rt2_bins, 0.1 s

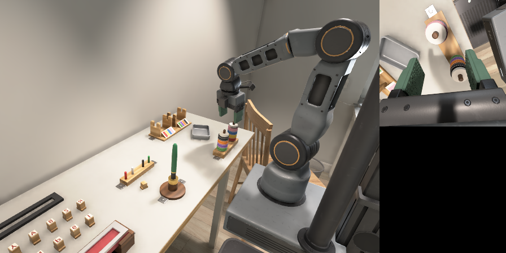R 315 -114 145, -8 -21 -97, -94 33 0, 66. Base. Camera 46 704 494, 43 -79 -44, -86 -51 7

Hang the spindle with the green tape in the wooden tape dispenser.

0 129 140 128 117 132 125 76 128 128 128
